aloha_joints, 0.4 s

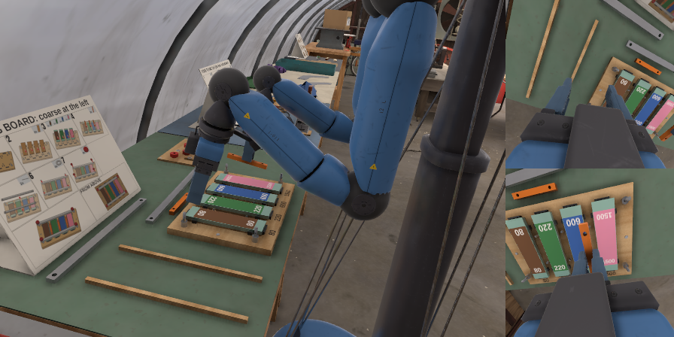R joints -18 -8 129 0 -112 18, 374 -119 132, 14 4 -99, 0 -100 -4, 13. L joints 0 -7 134 0 -113 15, 405 216 170, 25 0 -97, 25 -97 7, 66. Torso joints 724. Base. Camera 150 913 530, 18 -91 -38, -97 -23 9
[0.004, -0.117, 2.340, 0.005, -1.970, 0.263, 0.70, -0.320, -0.141, 2.245, -0.002, -1.962, 0.318, 0.14, 0.724, 0.000, 0.000, 0.000]

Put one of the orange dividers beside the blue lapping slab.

[0.004, -0.119, 2.342, 0.005, -1.970, 0.263, 0.70, -0.318, -0.109, 2.031, 0.001, -1.925, 0.326, 0.00, 0.724, 0.000, 0.000, 0.000]
